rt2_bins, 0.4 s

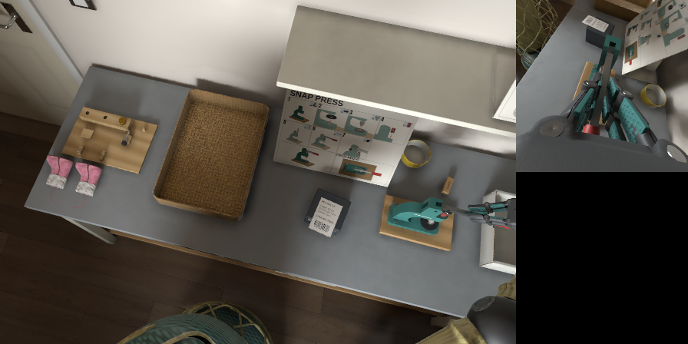R 874 -386 220, -29 71 -64, 93 37 -1, 12. Base. Camera 239 -37 1370, 29 20 -94, 59 -81 1

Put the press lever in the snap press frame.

0 128 130 128 128 128 129 255 128 128 128
